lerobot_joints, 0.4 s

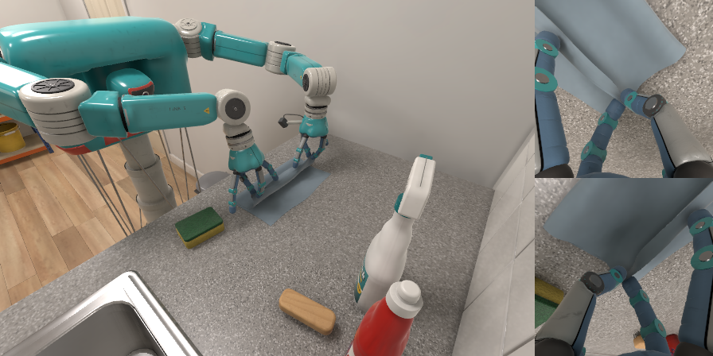R joints 86 5 -74 54 72 -78 66, 544 61 57, 24 3 -97, 97 -1 24, 0, tips 0 -6 125, 75 0 122, 0 7 124, -76 0 122. L joints 65 49 -57 75 -101 91 -144, 547 298 55, -1 -1 -100, -100 1 1, 0, tips 0 5 125, 76 0 122, 0 -7 124, -85 0 117. Torso joints 508. Camera 882 -263 454, -54 59 -60, 74 67 -2
{"right_j1.pos": 86.2, "right_j2.pos": 5.0, "right_j3.pos": -74.4, "right_j4.pos": 53.5, "right_j5.pos": 71.8, "right_j6.pos": -77.7, "right_j7.pos": 66.4, "right_grip.pos": 0, "right_thumb_x.pos": 0.0, "right_thumb_y.pos": -5.8, "right_thumb_z.pos": 124.9, "right_index_x.pos": 75.3, "right_index_y.pos": 0.0, "right_index_z.pos": 121.8, "right_middle_x.pos": 0.0, "right_middle_y.pos": 7.1, "right_middle_z.pos": 124.3, "right_ring_x.pos": -75.6, "right_ring_y.pos": 0.0, "right_ring_z.pos": 122.1, "left_j1.pos": 65.2, "left_j2.pos": 49.1, "left_j3.pos": -57.4, "left_j4.pos": 75.4, "left_j5.pos": -101.2, "left_j6.pos": 91.3, "left_j7.pos": -144.3, "left_grip.pos": 0, "left_thumb_x.pos": 0.0, "left_thumb_y.pos": 4.9, "left_thumb_z.pos": 124.6, "left_index_x.pos": 75.5, "left_index_y.pos": 0.0, "left_index_z.pos": 121.8, "left_middle_x.pos": 0.0, "left_middle_y.pos": -7.5, "left_middle_z.pos": 123.9, "left_ring_x.pos": -85.2, "left_ring_y.pos": 0.0, "left_ring_z.pos": 117.4, "t1.pos": 508.4}

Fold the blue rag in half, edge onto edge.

{"right_j1.pos": 84.8, "right_j2.pos": 0.6, "right_j3.pos": -75.2, "right_j4.pos": 43.1, "right_j5.pos": 69.8, "right_j6.pos": -72.5, "right_j7.pos": 61.2, "right_grip.pos": 0, "right_thumb_x.pos": 0.0, "right_thumb_y.pos": 10.5, "right_thumb_z.pos": 114.9, "right_index_x.pos": 75.6, "right_index_y.pos": 0.0, "right_index_z.pos": 122.1, "right_middle_x.pos": 0.0, "right_middle_y.pos": -14.0, "right_middle_z.pos": 111.1, "right_ring_x.pos": -75.5, "right_ring_y.pos": 0.0, "right_ring_z.pos": 122.2, "left_j1.pos": 65.7, "left_j2.pos": 44.3, "left_j3.pos": -59.1, "left_j4.pos": 65.5, "left_j5.pos": -103.0, "left_j6.pos": 88.0, "left_j7.pos": -149.3, "left_grip.pos": 0, "left_thumb_x.pos": 0.0, "left_thumb_y.pos": -9.9, "left_thumb_z.pos": 115.7, "left_index_x.pos": 75.8, "left_index_y.pos": 0.0, "left_index_z.pos": 122.2, "left_middle_x.pos": 0.0, "left_middle_y.pos": 12.0, "left_middle_z.pos": 112.0, "left_ring_x.pos": -85.0, "left_ring_y.pos": 0.0, "left_ring_z.pos": 117.9, "t1.pos": 508.4}
